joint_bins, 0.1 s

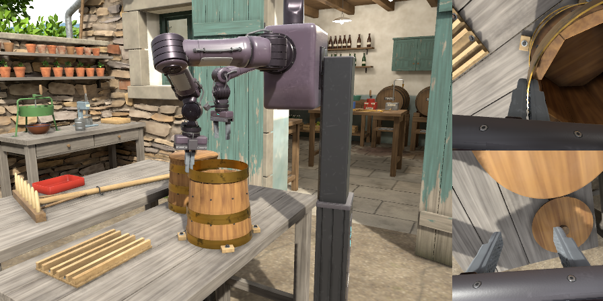R joints 98 58 -113 107 -73 -1 -109, 446 -279 312, 0 0 -100, 92 -39 0, 64. L joints 91 46 -114 120 -70 -16 -68, 380 184 267, 7 5 -100, -77 -64 -9, 3. Torso joints 919. Base. Camera -246 1355 594, 37 -91 -19, -93 -38 -1

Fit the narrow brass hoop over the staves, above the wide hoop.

128 128 128 128 128 128 128 149 127 127 128 127 129 127 128 1 128 128 128 128
